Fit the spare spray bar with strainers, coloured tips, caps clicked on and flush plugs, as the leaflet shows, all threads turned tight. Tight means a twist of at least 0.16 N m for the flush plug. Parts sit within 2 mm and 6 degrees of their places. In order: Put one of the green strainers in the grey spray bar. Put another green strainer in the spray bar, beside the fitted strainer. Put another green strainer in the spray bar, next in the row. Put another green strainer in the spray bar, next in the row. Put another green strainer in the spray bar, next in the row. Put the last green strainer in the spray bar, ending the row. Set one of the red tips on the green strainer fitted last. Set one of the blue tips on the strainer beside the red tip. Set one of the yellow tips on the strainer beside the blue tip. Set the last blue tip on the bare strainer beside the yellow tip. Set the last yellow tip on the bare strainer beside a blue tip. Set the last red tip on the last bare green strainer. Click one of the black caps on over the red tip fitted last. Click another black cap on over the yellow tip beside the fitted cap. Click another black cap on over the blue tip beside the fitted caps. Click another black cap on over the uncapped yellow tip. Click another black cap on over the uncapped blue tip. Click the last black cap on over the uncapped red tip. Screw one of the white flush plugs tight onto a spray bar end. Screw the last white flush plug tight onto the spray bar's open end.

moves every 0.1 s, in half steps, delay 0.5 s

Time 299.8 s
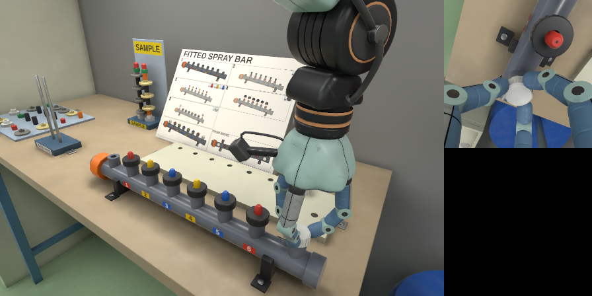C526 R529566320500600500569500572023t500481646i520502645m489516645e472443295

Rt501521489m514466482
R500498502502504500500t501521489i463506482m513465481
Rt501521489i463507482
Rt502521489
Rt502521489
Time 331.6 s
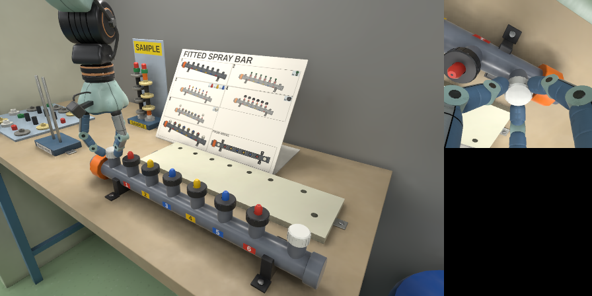C526 R441565384500600500435500576024t500480647i518510647m482510646e434442321

R500500502500612500500
R500500502500612498500
R500500502500612498500
R500500502500610500500
R500500500500610500500
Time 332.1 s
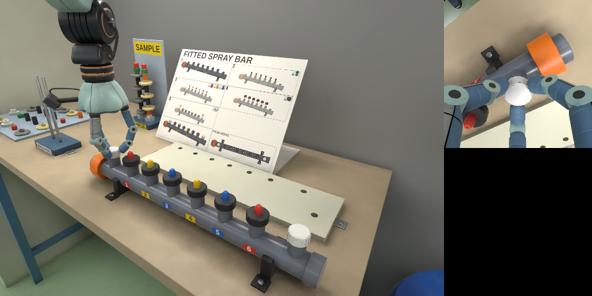C526 R441565384500600500532500595024t500480647i517510647m482510646e434442321

R500500500500610498500
R500500500500610498500
R500500500500608498500
R500500500500612500500
R500500500500612500500
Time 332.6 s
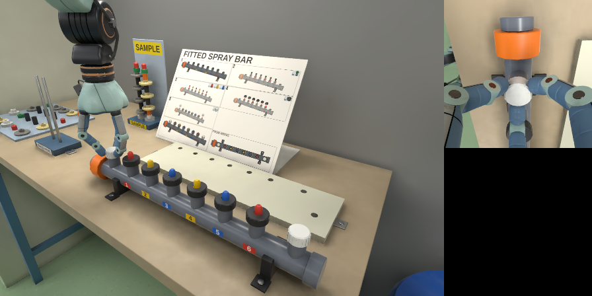C526 R441565384500600500598500518024t500480647i517510647m482510646e435443321

R500500500500610498500
R500500500500604498500t500507498i492495497m507495497
R500500500500566500500t500502499i497498499m502498499
R500500500500524500500t500499500i501501500m499501500
Rt500497500i502502500m497502500
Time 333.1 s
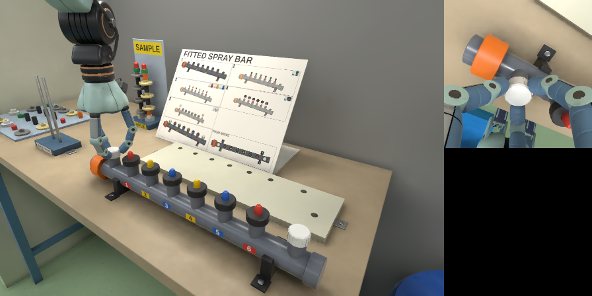C526 R441565384500600500566500425024t500481647i517510647m482510646e434442321

Rt500495500i504503500m496502500
Rt500493499i506503499m494503500
Rt500495499i504502499m497502500
Rt500498500m499501500
hold
